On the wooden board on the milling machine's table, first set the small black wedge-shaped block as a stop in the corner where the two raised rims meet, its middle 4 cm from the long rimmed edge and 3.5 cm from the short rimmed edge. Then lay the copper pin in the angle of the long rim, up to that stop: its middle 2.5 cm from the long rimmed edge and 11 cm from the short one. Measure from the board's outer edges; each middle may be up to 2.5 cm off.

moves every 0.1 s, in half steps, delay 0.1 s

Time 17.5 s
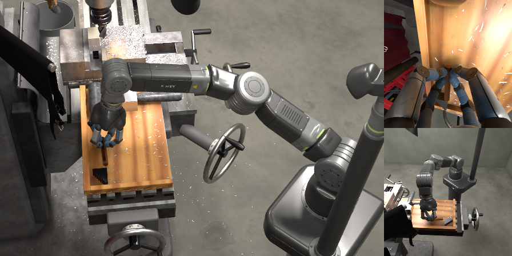C550 R442863538481598492582511445009t500487645i513502645m502512645r485498644e542825550

R493514489t501512494i480495487m497479487r518505490
R498510492t500504498i493497496m497493496r506503497
R499506496t500499500i501500500m500501500r499500500
Rt500499500r498500500
Rt500498500i502499500m500502500r497501500
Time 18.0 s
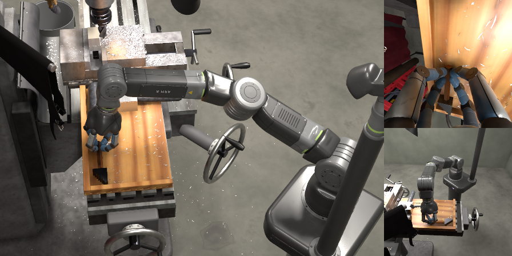C550 R441865536481598492582512445012t500485645i514503645m503513646r484497645e541826549

Rt500498500i502499500m499502500r497501500
Rt500494500i508499500m499508500r494501500
Rt500490501i512498501m498511501r492501501
R502500500t500490501i511497502r494501502
R501498496499502506500t500495501i506498502
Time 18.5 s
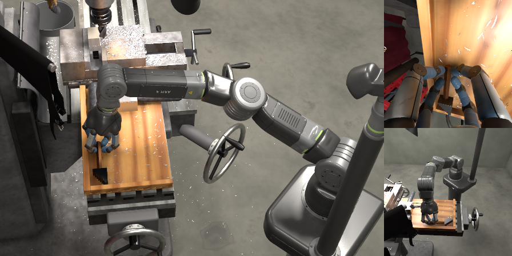C550 R441865536481598492583512445029t500477646i522502645m501521646r477499645e541826549

R504496491501502512500i502499501m499503501r498501501
R506496484502504524500
R511496477502504533500i501500500
R513494476500506535500
R512496474500506533500
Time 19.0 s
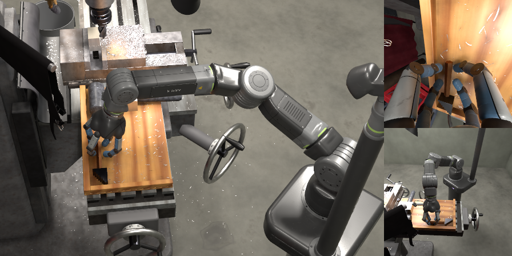C550 R442864533465594494578526443036t500474646i526500647m500525647r474500646e552820563

R505496478500504525500
R494498483499502515500
R482498486
R476500487
R477502489i499500500
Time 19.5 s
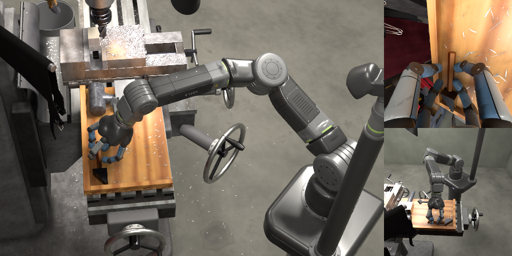C550 R441863529452588495572536441036t500474646i527500647m500525647r474500646e555818565

R479500491
R484500494
hold
hold
hold
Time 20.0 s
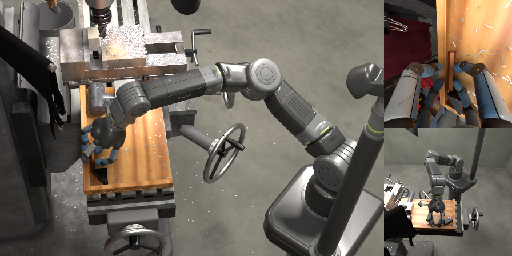C550 R437863527452588495572536441036t500474646i526500647m500526647r474500646e552819562

R504496501
R511492502
R521472503e517490512
R532452505t500497500i503500500m500503500r497500500
R538432505t500492500i509500500m500509500r491500500
R538424503t500489500i512500500m500512500r488500500
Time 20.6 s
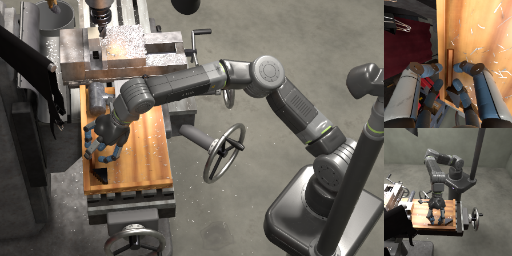C550 R441857528452588495572536441039t500472646i527500647m500527647r473500646e556816564

R530436505
R519456504
R511478502
hold
hold
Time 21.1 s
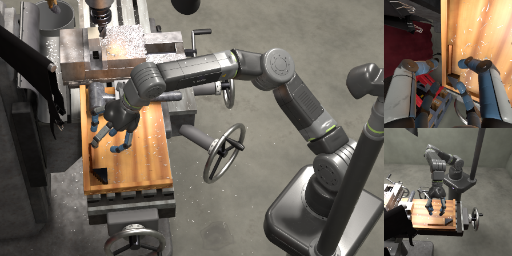C550 R447846528452588495572536441059t500462646i538500647m500538647r462500646e560811565

hold
hold
hold
hold
hold
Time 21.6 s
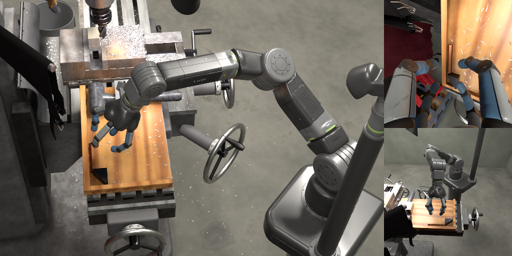C550 R447846528452588495572536441060t500462646i538500647m500538647r462500646e560811565

hold
hold
hold
